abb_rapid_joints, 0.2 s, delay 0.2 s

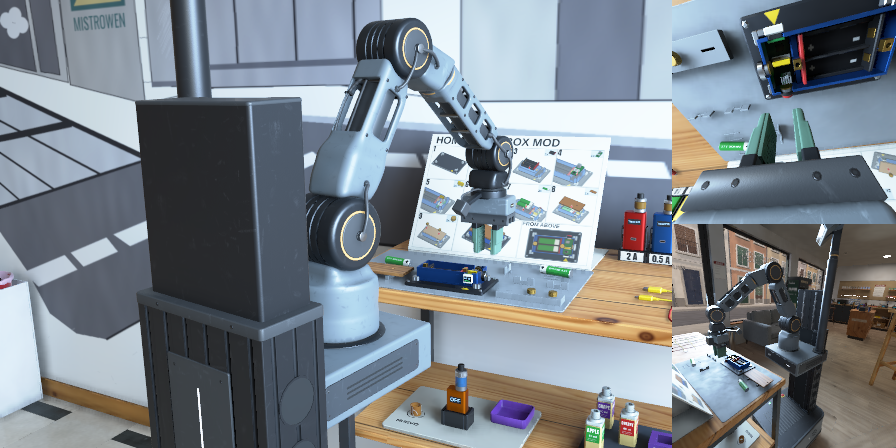R joints 6 22 109 0 49 -14, 483 -41 923, -1 0 -100, -16 99 0, 24. Torso joints 468. Base. Camera -756 -711 1281, 74 64 -21, 65 -76 -3
MoveAbsJ [5.6,22.3,109.4,-0.1,49.0,-14.5], vmax, fine, tool0;
g_MoveTo 23.8;
Set_torso [468.4];
Set_base [0.0,0.0,0.0];

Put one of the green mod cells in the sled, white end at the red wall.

MoveAbsJ [11.6,38.7,83.1,-2.5,68.8,-12.8], vmax, fine, tool0;
g_MoveTo 75.2;
